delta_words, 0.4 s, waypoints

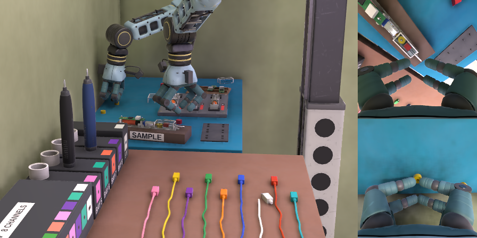R -219 521 1834, -16 99 2, -11 0 -99, 4, tips 19 -10 109, 19 11 109, -19 7 108, -19 -6 108. L 2 452 1490, 1 100 0, 82 0 57, 22, tips 19 19 109, 19 -19 109, -19 -19 109, -19 19 109. Base. Camera 526, 0 30 95, 100 0 0

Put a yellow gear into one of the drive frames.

R right 79 up 45 away 12 cw 27 close 4t500502499i500495497m500498499r500502499 L right 0 close 1t500501500i500500500m500500500r500500500 B500500500
